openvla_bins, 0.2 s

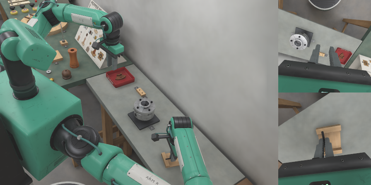R 144 280 1104, -6 74 67, -23 -67 71, 5. L -122 -121 1158, -6 74 67, -67 -53 53, 26. Base. Camera 1855, 5 -75 -66

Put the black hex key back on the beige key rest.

128 130 130 128 128 128 1 128 128 128 128 128 128 60 128 128 128
